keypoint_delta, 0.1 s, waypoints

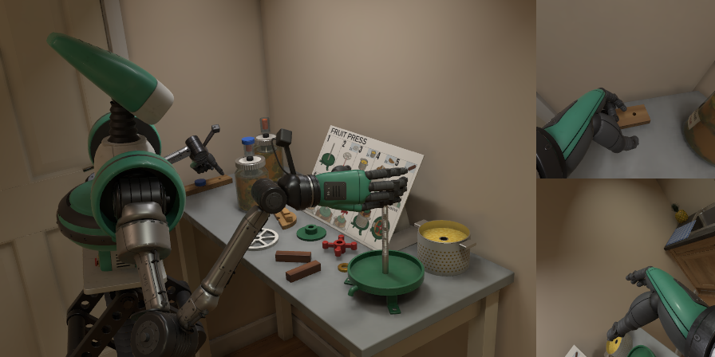R 168 408 1033, 60 15 79, 80 -7 -59, 96, tips 15 -12 123, 21 106 124, 4 106 125, -13 107 122, -28 104 102. L -256 740 2018, 47 80 37, 60 2 -80, 36, tips 15 -12 125, 15 -82 126, 6 -44 74, -10 -41 66, -21 -39 60. Base. Camera 820, -3 36 93, 100 8 0

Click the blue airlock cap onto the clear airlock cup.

R500499499501501500501499500 L429515486509491513497491515t500500500i500500500r500500500l500499500 B500500500
